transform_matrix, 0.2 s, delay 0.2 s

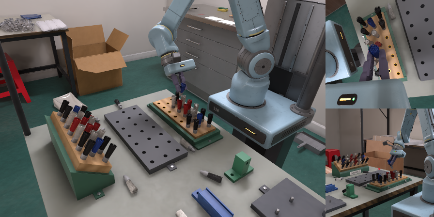R 409 -38 933, 3 63 -78, 99 -15 -8, 13. Base. Camera 879 525 1307, -49 -69 -53, -83 56 3
matrix: 0.168 0.985 0.033 0.409 0.762 -0.151 0.630 -0.038 0.626 -0.080 -0.776 0.933; gripper: 0.013
base: 0.000 0.000 0.000

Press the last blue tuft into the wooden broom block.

matrix: 0.037 0.999 0.022 0.408 0.571 -0.039 0.820 -0.090 0.820 -0.018 -0.572 0.927; gripper: 0.000
